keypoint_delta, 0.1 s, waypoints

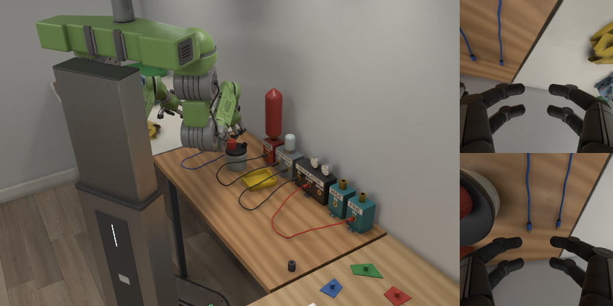R -38 949 1798, -2 93 37, -68 -28 68, 39, tips 19 -27 131, 18 28 131, -18 28 131, -18 -28 131. L -264 875 1862, 29 76 58, -85 -7 52, 33, tips 18 25 131, 18 -24 130, -18 -25 130, -18 25 130. Base. Camera 1061, -2 51 86, 100 5 0

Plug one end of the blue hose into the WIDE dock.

R486548546496504427506530430t500500500i500500500m500500500r500500500 L500500500497500502504500497i500499500m500500500r500500500 B500500500
